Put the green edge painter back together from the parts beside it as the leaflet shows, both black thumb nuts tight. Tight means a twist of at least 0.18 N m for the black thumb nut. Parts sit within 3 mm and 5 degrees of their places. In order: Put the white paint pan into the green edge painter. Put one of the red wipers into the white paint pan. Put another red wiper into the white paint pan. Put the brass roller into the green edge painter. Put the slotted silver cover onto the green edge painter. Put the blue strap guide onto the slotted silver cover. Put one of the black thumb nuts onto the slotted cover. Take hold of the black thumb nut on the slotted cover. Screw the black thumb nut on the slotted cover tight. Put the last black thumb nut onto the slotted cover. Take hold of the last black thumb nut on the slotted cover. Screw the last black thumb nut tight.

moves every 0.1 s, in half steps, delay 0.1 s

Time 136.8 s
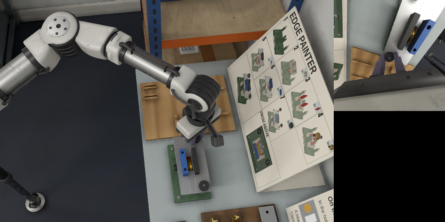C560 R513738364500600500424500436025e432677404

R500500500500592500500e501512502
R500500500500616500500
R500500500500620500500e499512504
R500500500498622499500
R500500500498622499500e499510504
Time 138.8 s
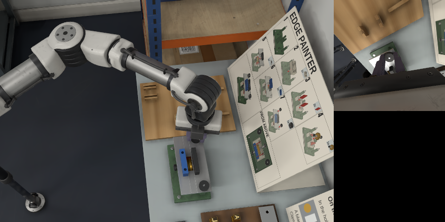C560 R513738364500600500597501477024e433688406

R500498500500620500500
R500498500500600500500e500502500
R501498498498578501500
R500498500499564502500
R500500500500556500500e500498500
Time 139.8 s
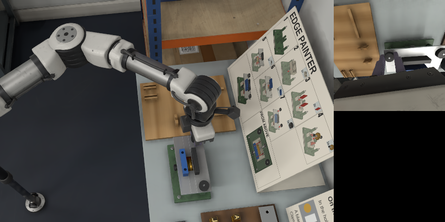C560 R513738364500600501526501403025e433689406

R500500500500540500500
R500500500500534500500
hold
hold
hold
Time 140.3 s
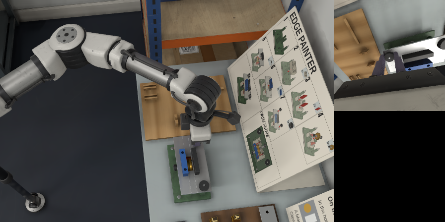C560 R513738364500600501508501400025e433690406

R500500500500502500510
R500500500500502500508
hold
hold
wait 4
R500486500
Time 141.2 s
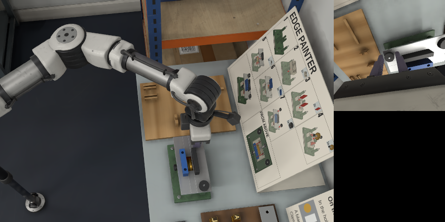C560 R513738364500600501507501400033e433690406

R499470498
R492444492501500490500e487466509
R486432484502498478540e470460525
R471440469505498458540e447468548
R460462456506496441540e433484560
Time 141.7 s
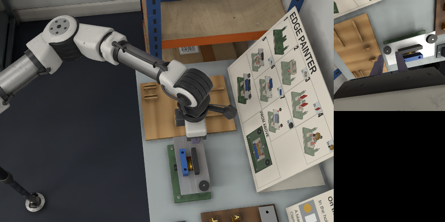C560 R511726362510599502508501400033e431684408

R452478447506496433540e430492559
R452482447506496433540e439494547
R459486453505498445540
R470488467502500461540
R483492481500500477530
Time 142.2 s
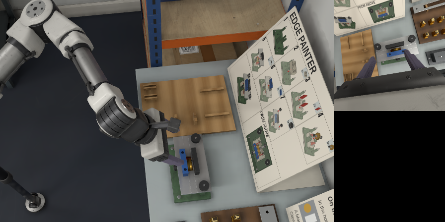C560 R500721349559580508511502401087e416681420

R491498489501500488500
R495500495502500494500
R499500498501500498500
hold
hold
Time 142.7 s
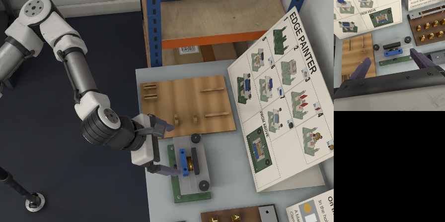C560 R498720347566574508511501401110e414682421

hold
hold
hold
hold
hold
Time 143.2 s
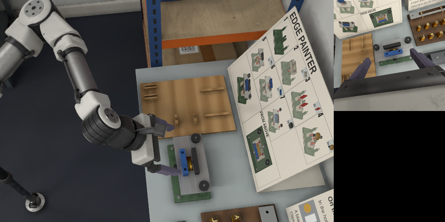C560 R498720347566574508511501401110e414682421

hold
hold
hold
hold
hold
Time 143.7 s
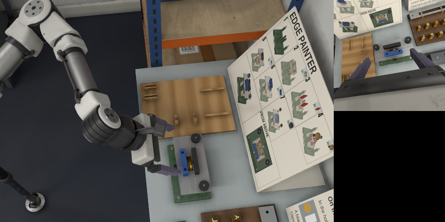C560 R498720347566575508511501401110e414682421

done
